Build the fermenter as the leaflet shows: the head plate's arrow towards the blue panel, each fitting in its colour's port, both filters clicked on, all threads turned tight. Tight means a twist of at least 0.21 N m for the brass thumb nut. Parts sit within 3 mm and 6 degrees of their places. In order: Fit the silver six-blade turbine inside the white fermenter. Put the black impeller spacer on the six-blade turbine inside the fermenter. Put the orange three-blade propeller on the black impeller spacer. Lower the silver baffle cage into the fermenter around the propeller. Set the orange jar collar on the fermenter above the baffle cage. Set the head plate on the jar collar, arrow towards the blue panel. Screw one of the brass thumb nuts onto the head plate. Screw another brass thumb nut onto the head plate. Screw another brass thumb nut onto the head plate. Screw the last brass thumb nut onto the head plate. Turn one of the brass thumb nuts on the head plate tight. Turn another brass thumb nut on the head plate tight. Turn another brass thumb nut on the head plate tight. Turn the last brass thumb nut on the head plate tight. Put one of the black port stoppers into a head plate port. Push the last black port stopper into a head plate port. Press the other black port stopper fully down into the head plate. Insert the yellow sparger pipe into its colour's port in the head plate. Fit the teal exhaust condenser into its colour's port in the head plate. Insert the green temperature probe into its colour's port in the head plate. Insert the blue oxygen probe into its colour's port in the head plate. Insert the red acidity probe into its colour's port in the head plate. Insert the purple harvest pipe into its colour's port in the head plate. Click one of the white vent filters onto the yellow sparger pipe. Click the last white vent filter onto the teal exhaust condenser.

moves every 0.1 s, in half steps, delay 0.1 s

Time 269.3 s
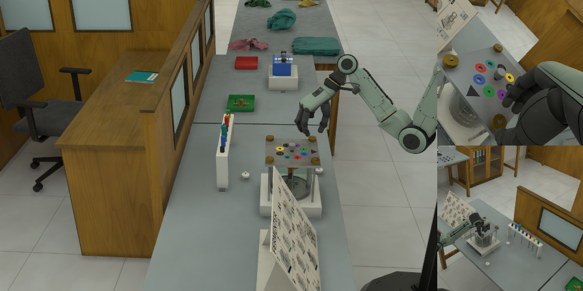C529 R580722672500600500403500474036t520529649i531584650m508584650r487548579e663714640

R500500500
R500502500t500501500i500498500m500499500
R499516498t500503500
R499528498t501514497i499493498m500494498r500500498
R500532497t500501500i500499500m500498500r500500501
R499528498t500508498i499496499m500496499r500500499
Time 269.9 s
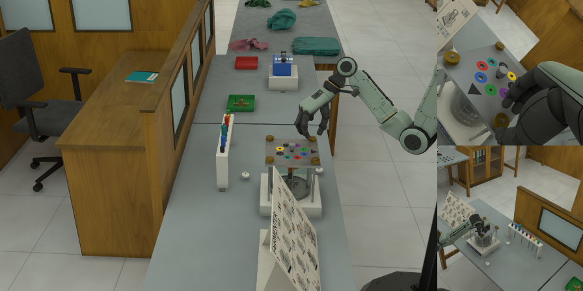C529 R580725672500600500404500473030t520533648i531581650m508582649r487548579e664714639

R492516497t499494501i500502501m500501501r500500501
R486504493t499496501m500501501
R485500486t499496501
R489500478
R486500475t501503500
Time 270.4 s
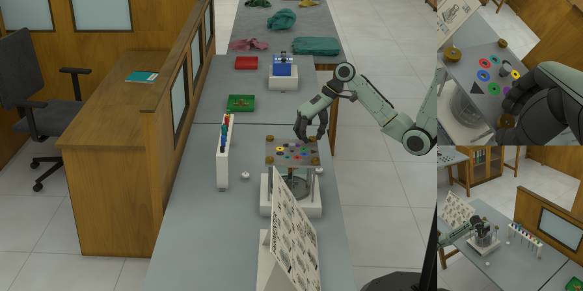C529 R578729671500600500404500474035t518527649i530580650m508581650r487548579e665714638

R479498479t502506500
R471500488t502510499
R469500501t501512498
R471498512t498515498
R473498524t494518497
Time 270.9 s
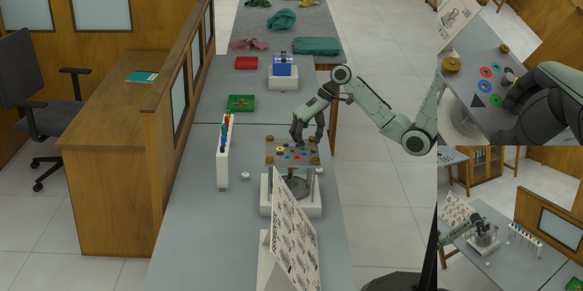C529 R574729666501600500404501474041t525520650i530580650m508581650r487548579e663714637

R481498530t491521497
R489498536t486523496
R496498538t483524496
R503498537t479524495
R512498535t472523494
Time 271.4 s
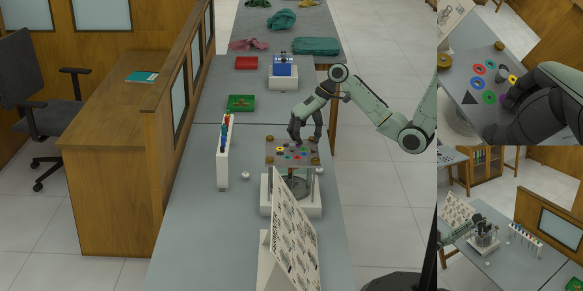C529 R573729670501600499403500474036t540525649i530580650m508581650r487548579e661713640

R518498530t469520494
R521498518t466515495
R521498508t473505499i500499500m500498500
R509498511t483499501i500496500m500495500
Rt489493502
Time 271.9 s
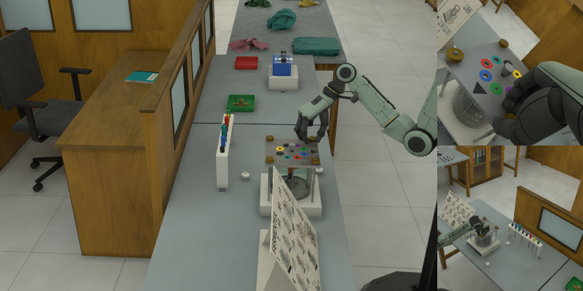C529 R580729670500600500403500474019t529543646i530580650m508581650r487548579e666715637

R494498508t498497501i500495500m500500499
Rt501505499i500498499m500498499
Rt502519495i499492498m500492497r500500497
R502500499t502523493m500490497r500500496
Rt502519494i499494498m500493497
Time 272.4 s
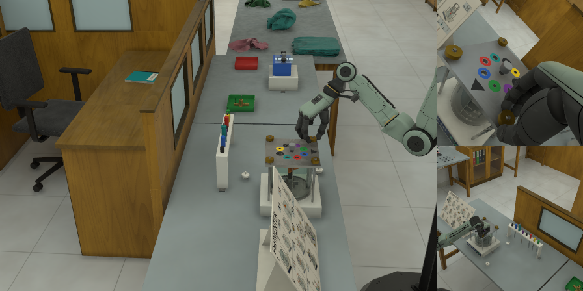C529 R580729672500600500404500474022t519535649i531577650m508577649r487548579e666715638

Rt503521493i499492497m499492497r500500497
Rt503524492i498490497m499491497r500500497
Rt503528490i498488496m499489496r500500497
R499498498500506500500t504532488i498486496m500487495r500501497
R497500500500534500500t505534486i498485495m500486494r500501497
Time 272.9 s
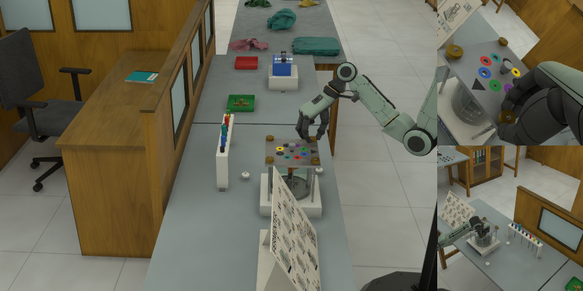C529 R580729672500600500404500474020t519537648i530577649m507576649r487548573e666715638

R497500500500564500500r500501497
R499498498500578500500r500501497
R497498500501578502500
R498498501501574502500
R498498501501558502500t510533487i498487496r500502499
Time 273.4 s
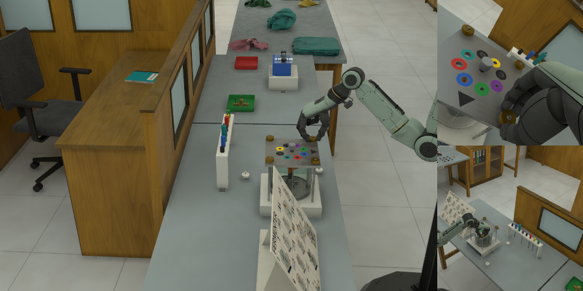C529 R580729672500600499404500527019t515538648i531575649m508577649r487550569e673716630

hold
R498498504502508499500
Rt512533487
hold
R500498503500518500500
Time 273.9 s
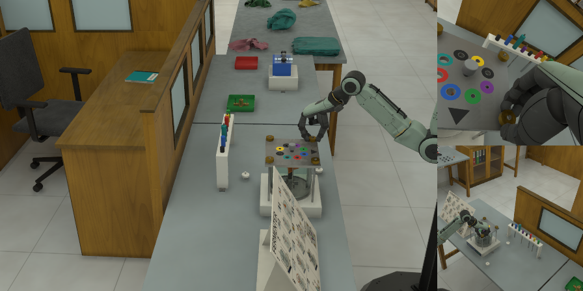C529 R580729671500600500414500551019t515538648i532575649m508577649r487552568e675716628

R500498503500546500500t513533486
R500498503500566500500
R500498503500554500500
R500498503500526500500
R498498504502508499500
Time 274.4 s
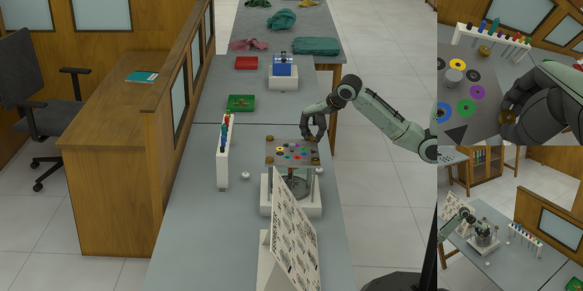C529 R580729671499600500438500578019t516538648i532575649m508577649r487552568e673716628

Rt514533486i496486495m499484493
hold
R500498503500524500500
R501498504500558500500
R501498504500572500500
